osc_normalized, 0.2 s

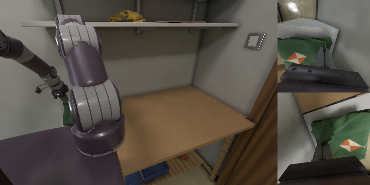R 582 -110 906, 33 5 -94, -94 5 -33, 7. L 593 -6 909, 32 -11 -94, 94 -5 33, 6. Base. Camera -219 -194 1322, 83 -31 -46, -35 -94 0

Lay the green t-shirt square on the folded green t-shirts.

[0.021, 0.000, -0.020, 0.003, 0.020, -0.010, 1.00, 0.027, 0.000, -0.020, 0.005, 0.013, -0.005, 1.00, 0.000, 0.000, 0.000]
